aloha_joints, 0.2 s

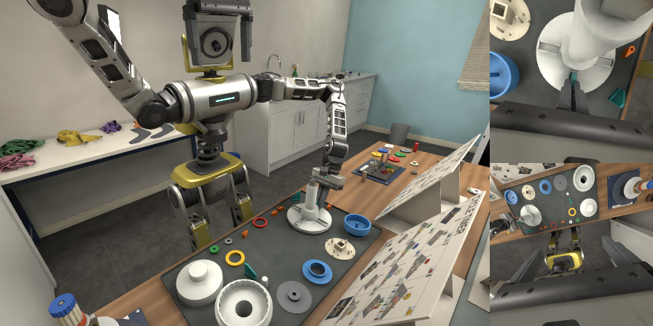R joints 160 31 -115 92 -32 106 -124, 310 -143 560, 0 0 -100, 0 -100 0, 110. L joints 83 62 -119 111 -92 43 -46, 358 217 51, 1 -34 -94, -100 1 -1, 4. Torso joints 457. Base. Camera 728 -448 578, -69 58 -44, 66 75 -3
[1.443, 1.083, -2.079, 1.939, -1.600, 0.750, -0.803, 0.03, 2.793, 0.549, -2.002, 1.614, -0.565, 1.842, -2.168, 1.00, 0.457, 0.000, 0.000, 0.000]

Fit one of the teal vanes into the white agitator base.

[1.439, 1.079, -2.079, 1.934, -1.602, 0.746, -0.802, 0.00, 2.792, 0.548, -2.002, 1.613, -0.565, 1.842, -2.169, 1.00, 0.457, 0.000, 0.000, 0.000]
